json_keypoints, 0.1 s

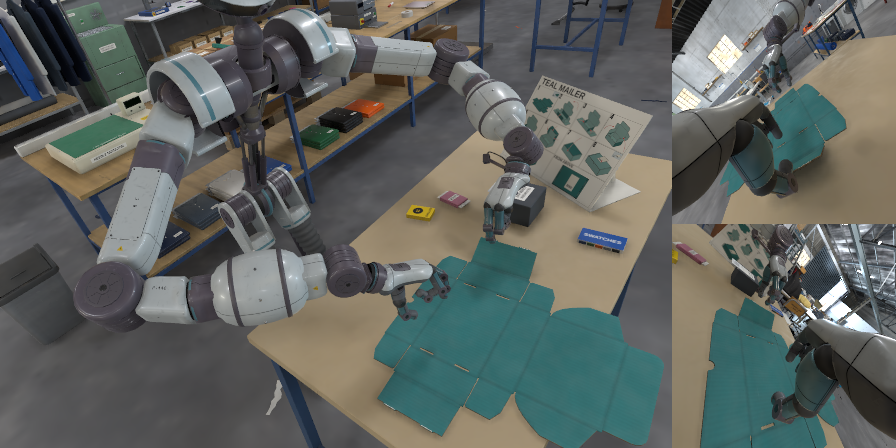R 651 -103 897, 30 17 -94, 42 86 29, 40, tips 21 17 145, 22 99 147, 9 55 93. L 666 206 884, 16 -28 -95, -9 95 -30, 28, tips 24 -25 133, 23 -94 143, 9 -54 93. Base. Camera 1049 -662 1673, -61 52 -60, 73 67 -17
{"right": {"points": [615.7, -123.3, 1009.6, 638.7, -128.6, 888.3, 664.0, -77.5, 905.5], "thumb": [21.4, 16.9, 145.4], "index": [21.8, 99.3, 147.0], "middle": [8.6, 54.5, 92.5]}, "left": {"points": [646.9, 240.1, 997.9, 663.4, 228.9, 877.2, 668.0, 183.1, 891.7], "thumb": [24.2, -25.4, 133.3], "index": [23.0, -94.4, 142.8], "middle": [8.6, -53.9, 92.7]}, "base": [0.0, 0.0, 0.000]}

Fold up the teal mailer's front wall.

{"right": {"points": [645.9, -124.7, 1013.0, 666.1, -138.4, 891.3, 682.0, -78.3, 903.7], "thumb": [21.4, 13.9, 150.4], "index": [21.8, 102.3, 152.0], "middle": [8.7, 54.5, 92.6]}, "left": {"points": [648.0, 246.8, 972.7, 666.3, 231.5, 852.6, 670.2, 186.0, 868.7], "thumb": [24.1, -25.5, 132.9], "index": [24.0, -92.4, 134.8], "middle": [8.6, -53.6, 92.9]}, "base": [-0.1, 0.1, 0.000]}
